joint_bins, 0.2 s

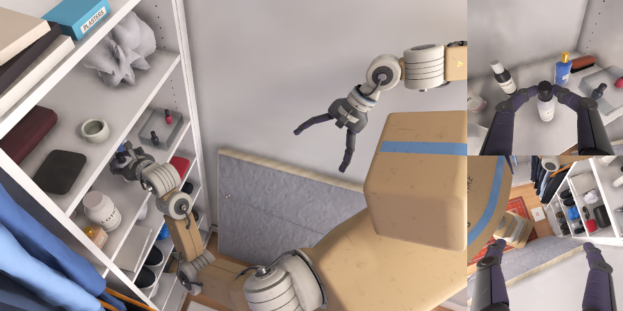R joints 152 19 -108 109 -34 48 -172, 280 -11 1393, 2 43 -90, 92 36 19, 126, tips 0 -74 146, 0 74 147. L joints 33 20 3 110 9 -82 98, 572 466 1279, 83 35 -43, 38 -92 0, 17, tips 0 17 146, 0 -17 146. Torso joints 681. Camera -61 409 2033, 53 -26 -81, -44 -90 0

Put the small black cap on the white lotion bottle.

128 128 128 128 128 128 128 255 128 128 128 128 128 128 128 128 127 128 128 129 128 4 128 128 128 128 128 128 128
